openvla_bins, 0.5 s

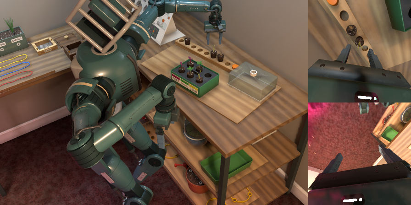R 44 104 1207, 7 74 67, 31 -66 69, 110. L 329 -334 1906, 7 74 67, -100 2 9, 53. Base. Camera 1191, -7 -74 -67

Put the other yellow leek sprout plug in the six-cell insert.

128 128 128 128 128 128 255 132 160 157 129 128 125 113 128 128 128
